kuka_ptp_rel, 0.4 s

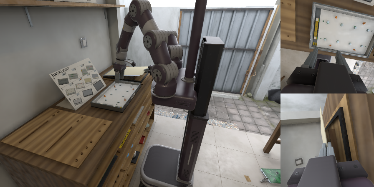R joints 65 57 32 104 -37 -84 75, 367 -522 86, 86 -42 -28, -31 1 -95, 5. L joints -31 26 2 117 -11 26 40, 405 4 208, 17 0 -99, 0 -100 0, 61. Torso joints 765. Base. Camera -40 866 637, 28 -82 -50, -95 -31 -1

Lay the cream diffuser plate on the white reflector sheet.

R: PTP_REL {A1 -1.29, A2 -9.16, A3 -0.86, A4 6.74, A5 0.62, A6 0.63, A7 3.22}
R: GRIP(0.0)
